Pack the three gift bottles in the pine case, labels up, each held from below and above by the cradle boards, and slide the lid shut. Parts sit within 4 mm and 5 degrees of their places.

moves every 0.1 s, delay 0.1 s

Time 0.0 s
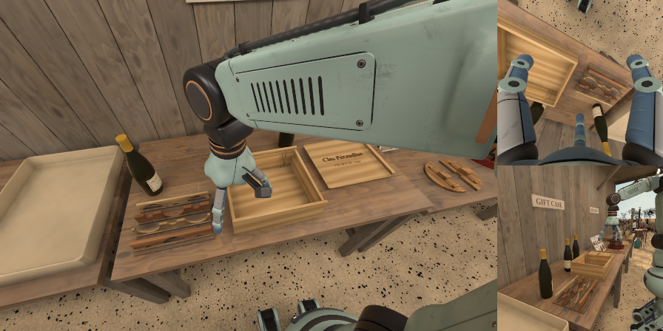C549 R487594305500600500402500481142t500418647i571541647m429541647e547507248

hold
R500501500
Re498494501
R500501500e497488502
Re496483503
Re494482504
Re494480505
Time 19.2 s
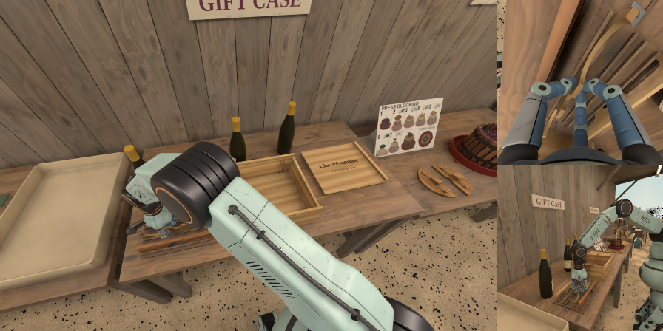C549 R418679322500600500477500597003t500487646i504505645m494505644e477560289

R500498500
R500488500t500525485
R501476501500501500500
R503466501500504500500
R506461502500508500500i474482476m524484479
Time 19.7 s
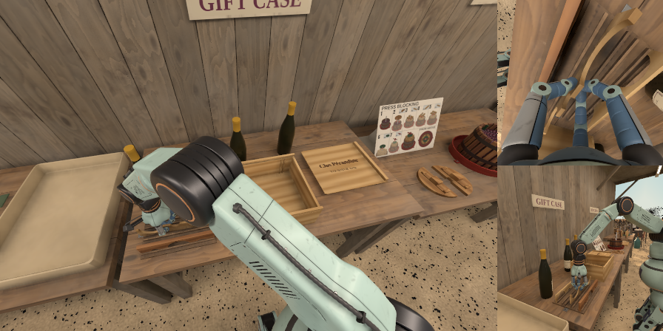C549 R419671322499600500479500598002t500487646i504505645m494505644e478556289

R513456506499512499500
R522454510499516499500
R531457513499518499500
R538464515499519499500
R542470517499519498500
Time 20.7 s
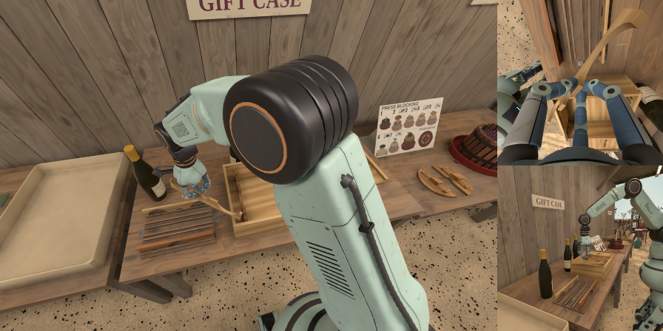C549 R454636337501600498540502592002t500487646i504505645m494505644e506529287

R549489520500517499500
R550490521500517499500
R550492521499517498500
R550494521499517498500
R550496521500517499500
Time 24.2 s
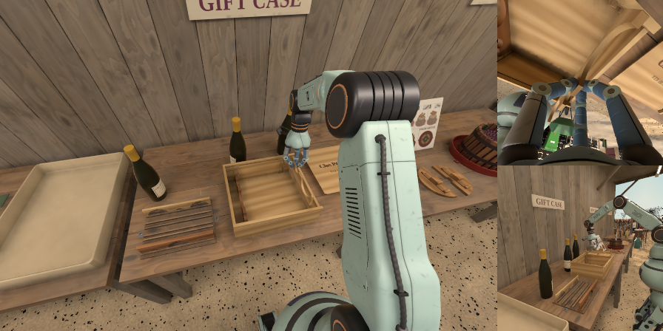C549 R542646376503597475597503523002t500487646i504505645m494505644e543542315

hold
hold
R501502500499500500500
R501504500
R501506501499500500500
R500508501
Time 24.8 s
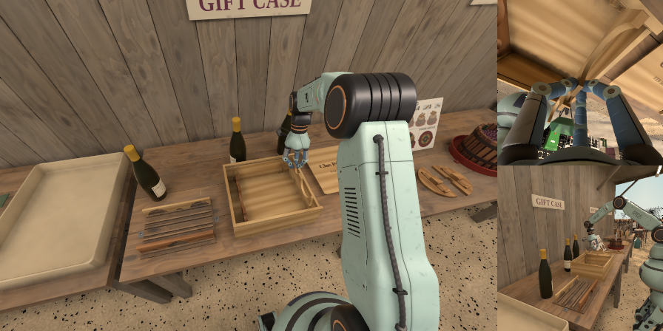C549 R542647376503596474597503523002t500487646i504505645m494505644e543543316

R500509501
R499509502
R499509502
R500509501501500500500
R500509499502500500500
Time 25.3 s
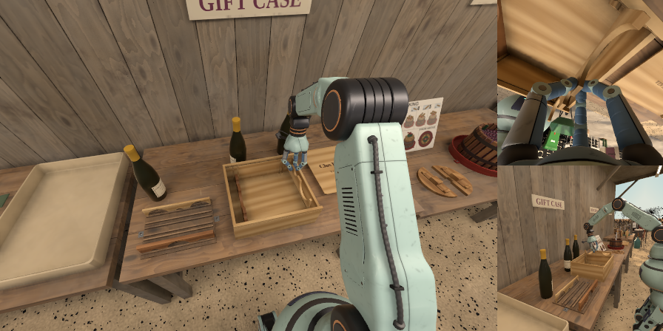C549 R542652376503596473597503523002t500487646i504505645m494505644e543546319

R500509498503500501500
R500508498504500501500
R501507498504500501500
R501504498
hold
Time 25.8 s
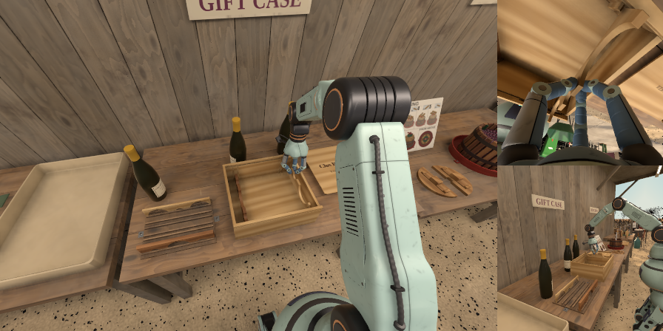C549 R542657376502598479597503523002t500487646i504505645m494505644e543545317

hold
R500510500
R499521501
R499527501500501499500
R500526500501501499500
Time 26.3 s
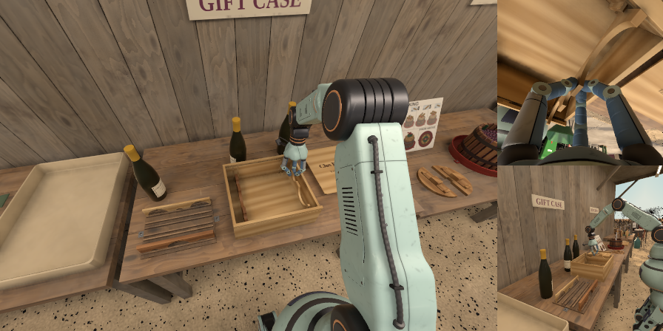C549 R542661376502598479597503523002t500487646i504505645m494505644e543547319

R500520500503500501500
R500514499506500501500
R500511499507500501500
R500509500507500502500
R500509500506500502500
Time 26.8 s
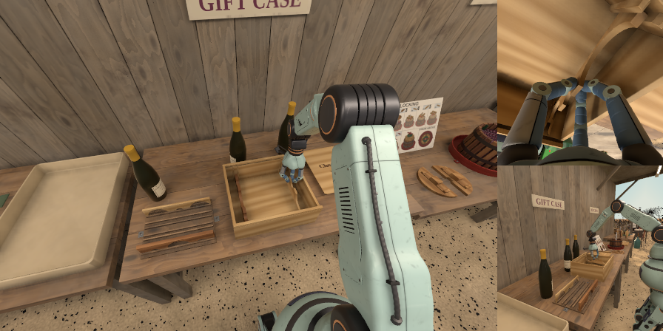C549 R542671376502599486597502523002t500487646i504505645m494505644e543550321

R500509500506500501500
R500510499506500501500
R500510499506500501500
R500509499504500501500
R500509499t500519489i480486483m519488485
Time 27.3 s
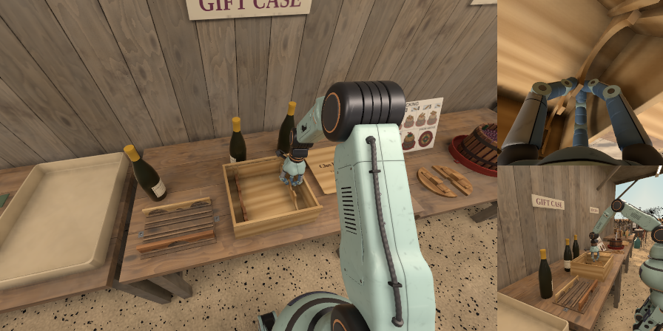C549 R542676376499600497597502523002t500487646i504505645m494505644e544548320

Rt500507497i492495495m507495496
R499501500t500499500i501500500m499500500
R499498500t500497500i502501500m497501500
R499496500t500495500i504502500m496502500
R499496500t500491500i511505500m492503501
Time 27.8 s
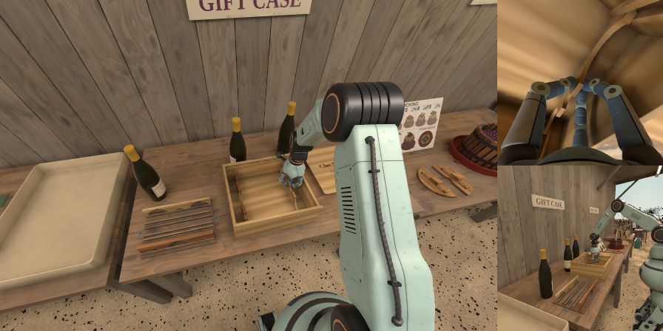C549 R541678375498600499597502523008t500484647i506507646m492507644e544548320

Rt500493500i512504501m491504502
Rt500498500m493503502
hold
R500498500
R500486500m499500500
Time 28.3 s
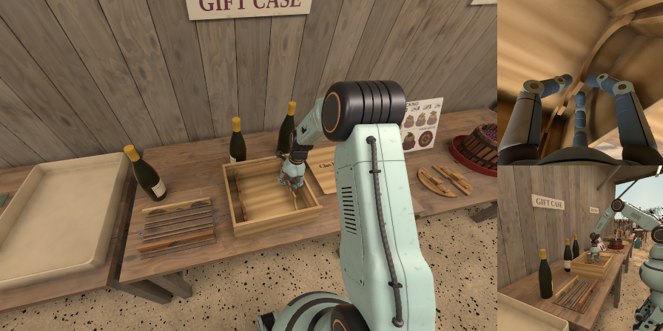C549 R541677375498600499597502523026t500478647i518511647m483511646e544548319

R500472500m499500500
R500461500
R501455500t500494500i505503500m494503500
R501451500t500482500i515508500m484509500
R500452500t500480500i518510500m482510500
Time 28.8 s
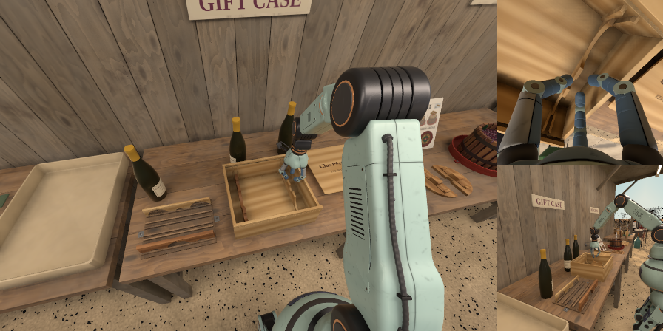C549 R541661375498600499597502523029t500477647i519512647m481511646e544539313

R499461500
R500473500
R500486500
hold
hold
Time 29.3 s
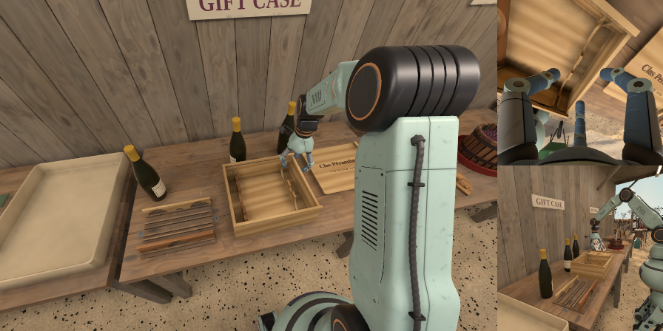C549 R541643375498600499597502523069t500457647i537521647m463521646e544530305

hold
B501500500
B509500502
B524500504
B539500507
R499503506 B549501509
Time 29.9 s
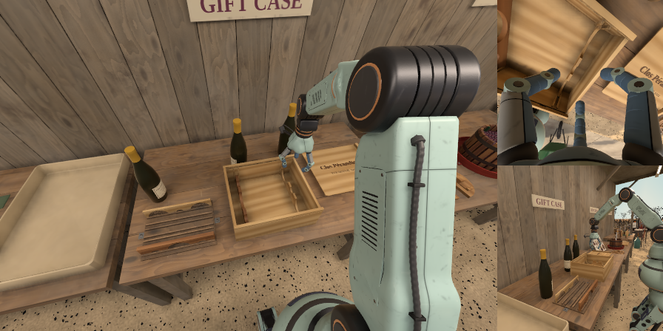C549 R541642376498600500597502523069t500457647i537522647m463521646e544531307

B553501509
B550501508
B541500507
B525500505
hold
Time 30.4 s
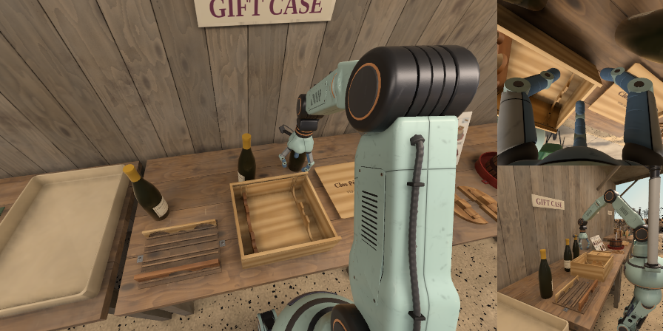C549 R541644375498600499597502523069t500457647i537522647m463521646e544531304

hold
hold
hold
hold
hold
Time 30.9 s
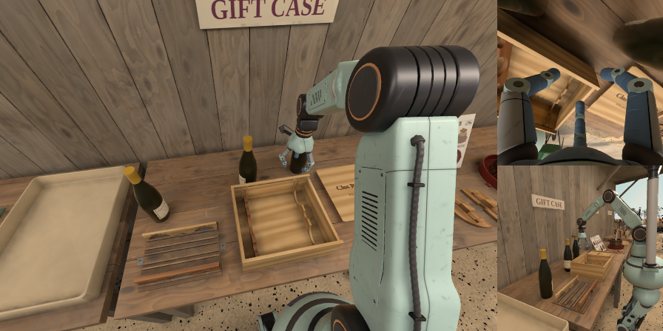C549 R541643376498600499597502523069t500457647i537522647m463521646e544531305

hold
hold
hold
R504489503500496500500
R508477504500491500500
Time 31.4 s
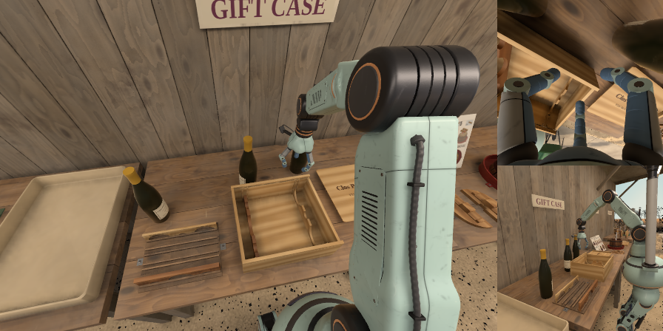C549 R541643375498600499597502523069t500457647i537522647m463521646e544531305

R511467500500486500500
R512461496500483500500
R513459496500482500500
R512461500500482499500
R511463507500482499500
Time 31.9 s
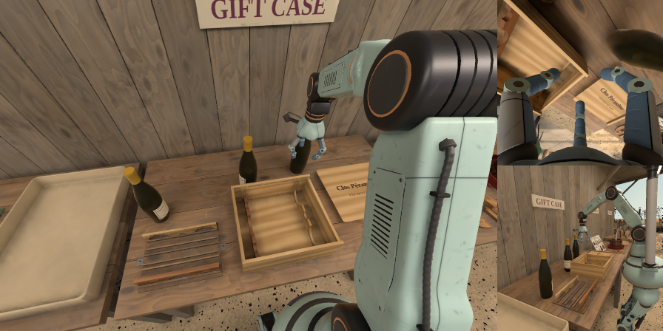C549 R547626375498600499588502547069t500457647i537522647m463521646e546525298

R511465514500482500500
R511469522500482500500
R511471530500482500500
R510477538500482500500
R509483544500482499500
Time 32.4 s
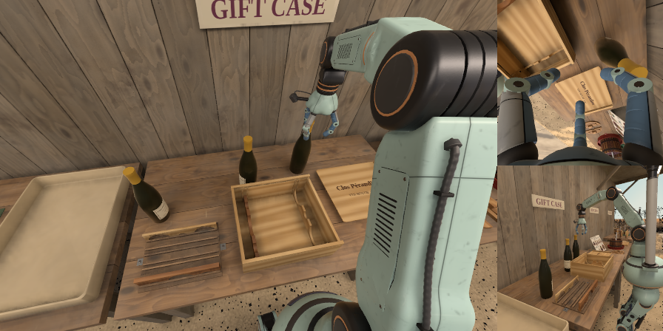C549 R553607384499600499567501574069t500457647i537522647m463521646e549526300

R508492547500482499500
R507501545501483500500
R504510532501487500500
R502514518501491500500
R500509507
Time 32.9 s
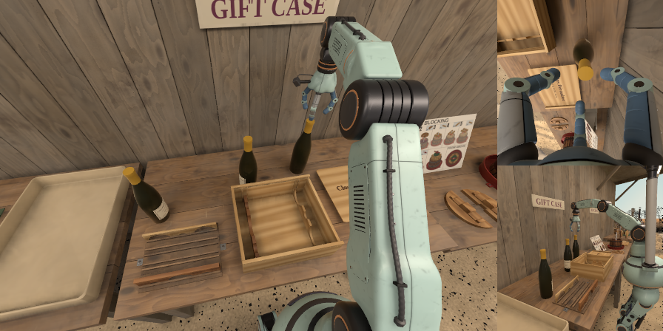C549 R557604406500600499541501591069t500457647i537522647m463521646e551548320

R500504502
hold
hold
R500511500t500505500i495497500m504498500
R500521500500499500500
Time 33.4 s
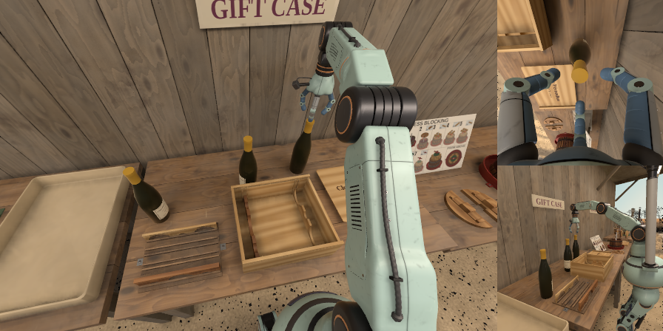C549 R557606408500600500537500593069t500457647i537522647m463521646e552551322

R500526500t500505500m504498500
R500526500t500509500i492495500m509495500
R500524500t500512500i489494500m510494500
R499520500t500512500i489494500m510494500
R499511500t500512500i489493500m510494500
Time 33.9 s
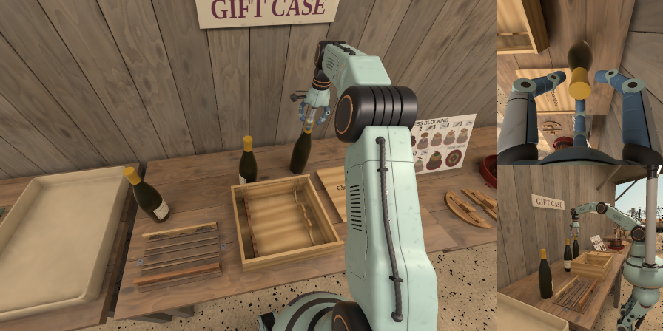C549 R557619408500600500537500593048t500469647i528516647m472516647e551551321

R500504500t500503499i495497498m504498499
Rt500511495i486492493m514492494
Rt500519491i477487486m522487487
Rt500525487i472484481m528484482
Rt500519491i479488487m520488488
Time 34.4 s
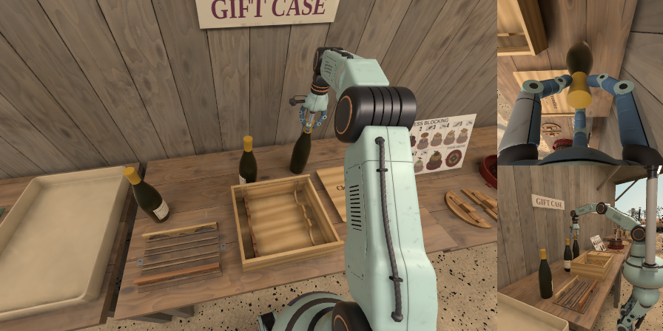C549 R557622408500600500537500593025t500479646i517510645m483510645e551551322

Rt500516492i481489489m518490490
hold
hold
hold
hold
R500497500
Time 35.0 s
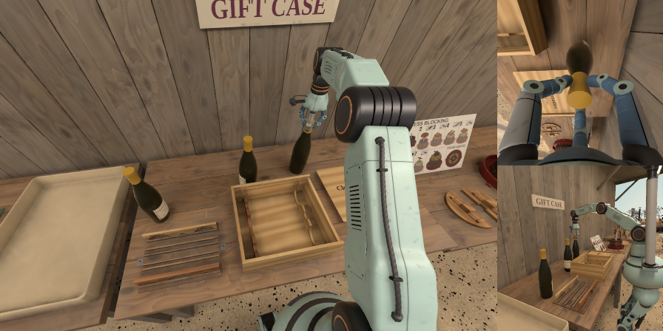C549 R557622408500600500537500593025t500479646i517510645m483510645e551551322

R500494500
R500492500t500517492i480488488m519488488
R500490500500502499500t500520490i477486485m522486485
R500490499501510499500t500522489i474484483m525485483
R500494499501520500500t500523487i473484481m526484481
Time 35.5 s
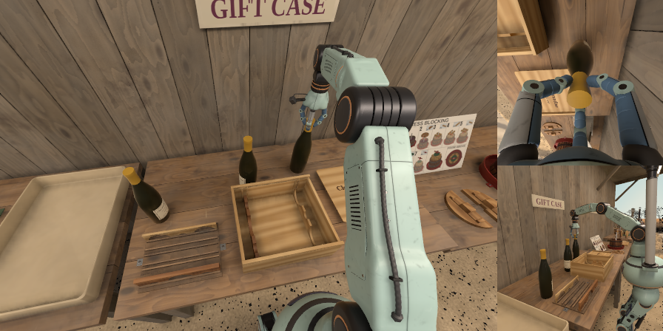C549 R557620408501600500542500591024t500479646i517510645m483510645e551551321

R500492499500532500500m526484482
R500492499500542500500t500523488
R500494499501545500500
R500496499501546500500
R500496499500547500500
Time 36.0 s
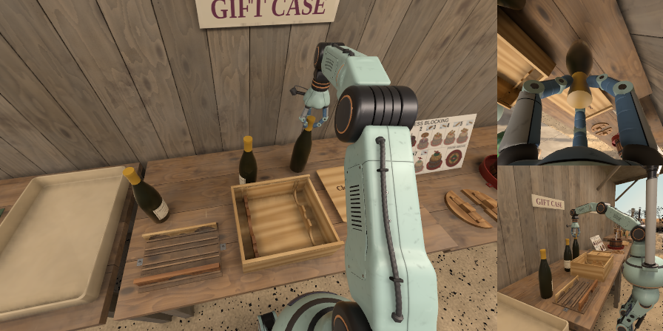C549 R557619408500600500589500546024t500479646i517510645m482510645e551551321

R500496499500547500500
R500496499501546500500
R500496499501544500500
R500496498500537500500
R500497499500527500500i474483482
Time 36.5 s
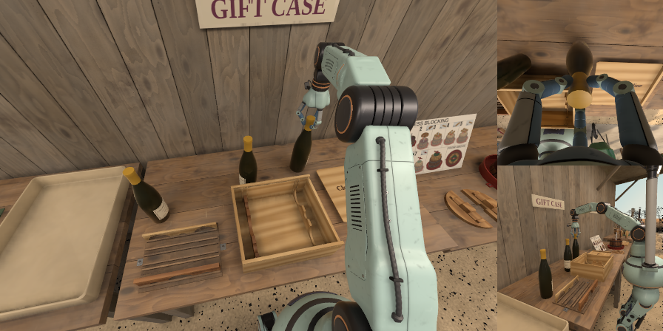C549 R557619408500600500593500464024t500479646i517510645m482510645e551551321

R500499499500515500500
R500502499
R500503499
R500502499
hold
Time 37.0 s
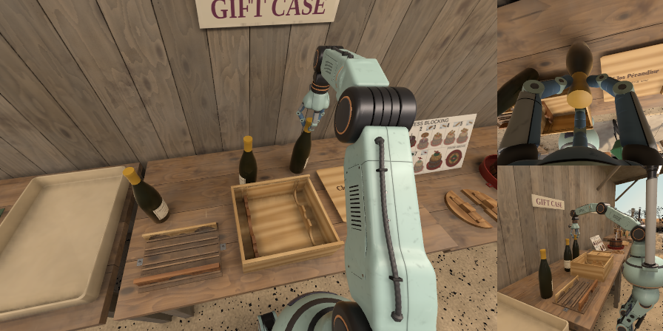C549 R557622408500600500585500447024t500479646i517510645m483510645e551551321

hold
R500497499
hold
R500500499t500518491i480486487m521488487
Rt500506498i493495497m508496497
R500496500t500499500i501501500m499500500
R500485500t500497500i503502500m497501500
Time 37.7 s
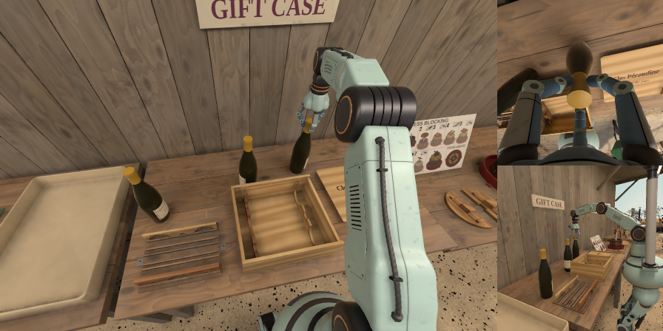C549 R557622408500600500585500448026t500478646i517510646m482511646e551551322

R500473500501500499500t500501499i500500499m500500499
R500467500502499498500t500499500i501501500m500500499
R500468501504498496500t500491500i509505500m494504500
R506479503507496492500t500478501i520511501m481511501
R513493506510494488500t500468500i529516501m472516501
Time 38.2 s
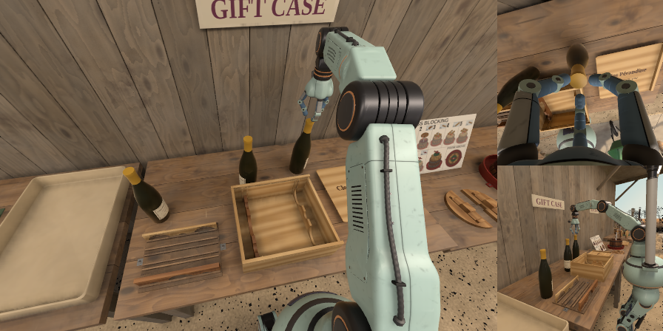C549 R557608409505600505586499449039t500471646i523514646m476514646e550548319

R520507511512494486500t500464500i533519500m467519500
R525516514512494487500t500466500i530518500m470517500
R529523517513493487500t500479500i521512499m479512499
R531526518513492488500
R531528518513491489500t500497499
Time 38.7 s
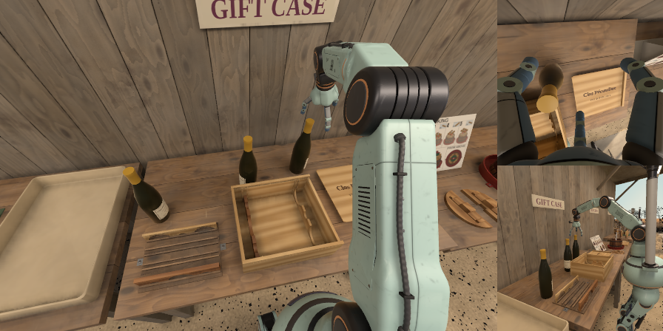C549 R570615416526592528590488459135t500423647i565538647m435537647e549540314

R530529518513490490500
R528529517514489492500
R527527516514488493500
R524526513513487494500
R521525510512486496500
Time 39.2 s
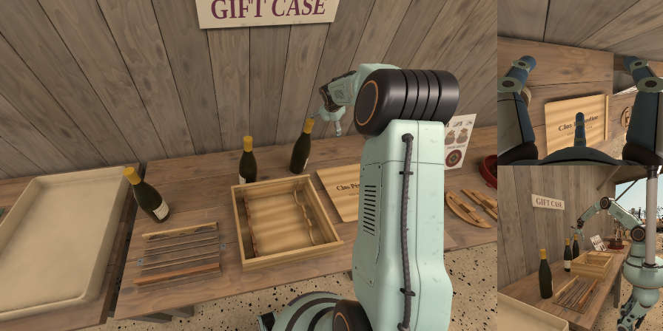C549 R586628426531578555595482473139t500422646i567538646m433539646e555541314

R519524506512485498500
R516522502511484499500
R513521498510484501500
R511520495510484502500
R509520490509483503500
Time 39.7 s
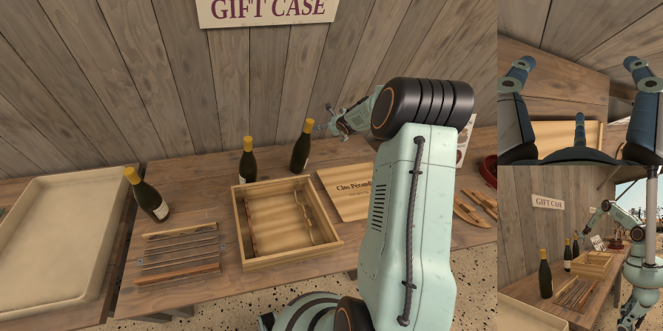C549 R594640428513564576598483497139t500422646i567538646m433539646e564545316

R507518486509483504500
R503517482508483506500
R500516479507484506500
R497516476506483507500
R495514474506483507500
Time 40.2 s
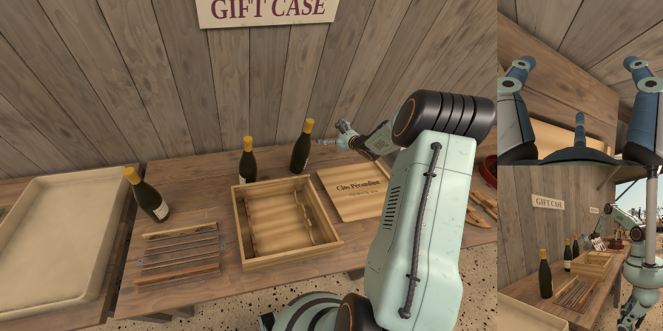C549 R595649419484552584596490525139t500422646i567538646m433539646e577551316

R493514473506483507500
R490512472506483507500
R486512472506483508500
R483511472506483508500
R481510475506483507500
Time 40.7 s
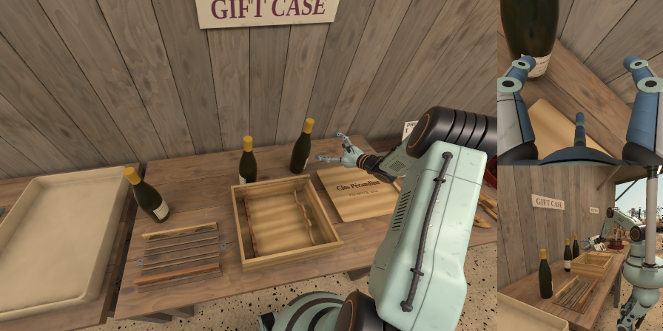C549 R588655404452538579585498553139t500422646i567538646m433539646e589559315

R479509477506484506500
R481508482505487505500
R486506488503491504500
R493503494501495502500
hold
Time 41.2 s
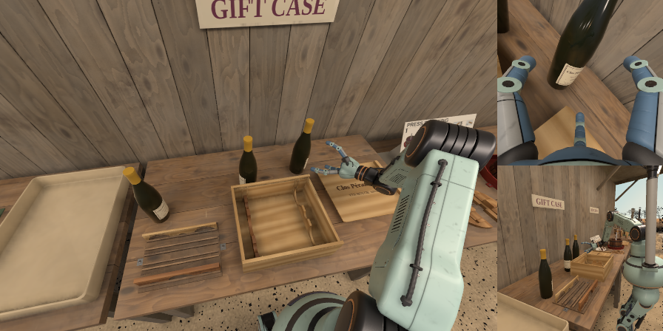C549 R579659394432526568571500571139t500422646i567538646m433539646e594567316

hold
hold
R491503509500499500500
R482506518501498500500
R475508524501498500500
R473509526500498500500
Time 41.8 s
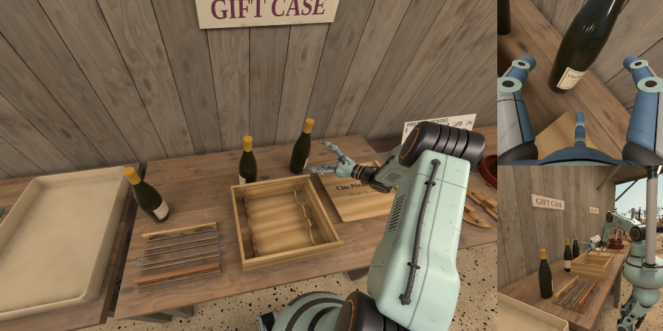C549 R575660397430526567569500572139t500422646i567538646m433539646e592570319

R472510526
R474509525t500507500i495497500m506497500
R479507519t500514500i489494500m511494500
R486505512i490494500m511494500
R494503506t500508500i490494500m510494500
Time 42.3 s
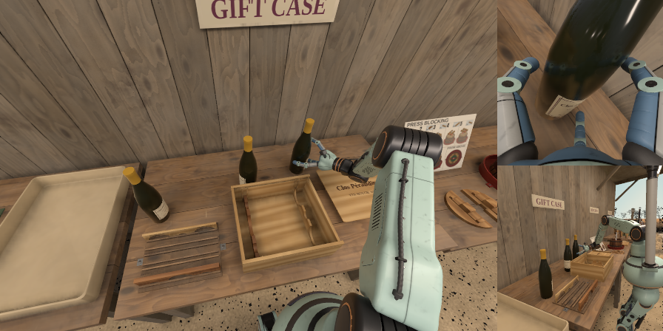C549 R560665411429526565567500574121t500432646i559534647m441534647e582578326

Rt500504500i490494500m511494500
R501499501t500493500i490494500m511494500
R501500502t500492500i490494500m511494500
R501500502i489494500m511494500
Rt500508501i497498500m503498500
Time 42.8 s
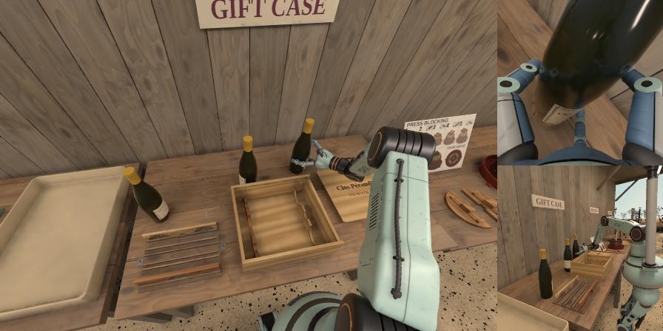C549 R559666412429526565568500574101t500430646i546526647m455526646e582578326

Rt500521501i487493498m513492498
Rt500530499i477487494m524486494
Rt500534497i469482489m533479488
Ri474482490m529478488
Ri479481491m521476490
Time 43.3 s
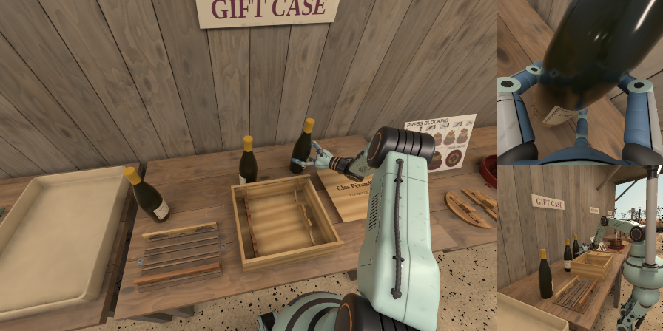C549 R559666412429526565568499574079t500437646i532523645m469526645e582578326

Rt500531498i483481492m517476492
R502498499m516475492
R502489499
R502479499500500500500
R503470500501500495500i488480494m518475491
